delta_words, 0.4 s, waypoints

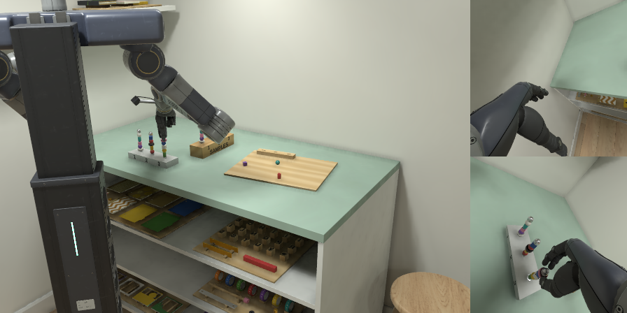R -295 561 1703, 1 100 0, -17 0 98, 21, tips 14 28 124, 24 64 125, 6 65 125, -10 41 60, -22 40 55. L -722 437 1650, 0 100 0, 17 0 -99, 96, tips 15 12 123, 21 -106 124, 4 -106 125, -13 -107 122, -28 -104 102. Base. Camera 683, -1 36 93, 100 2 0

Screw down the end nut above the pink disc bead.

R right 1 ccw 44t500499500i500500500m500501500r500500503l500500503 L away 1 tipaway 0 B500500500
